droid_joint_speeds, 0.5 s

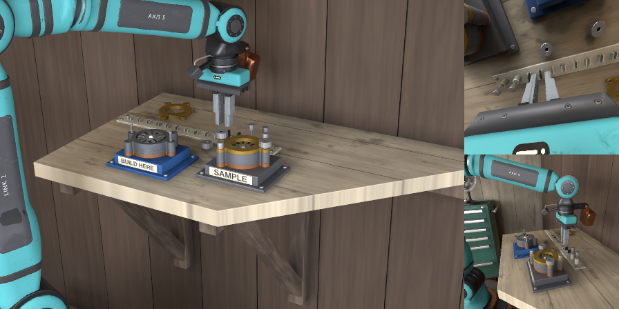R joints 26 -6 112 0 75 -18, 531 -229 59, -1 0 -100, 13 99 0, 15. Camera -925 -918 712, 83 38 -42, 41 -91 -2

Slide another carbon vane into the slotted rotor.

[0.01, 0.02, 0.03, 0.02, -0.05, -0.03, 0.87]
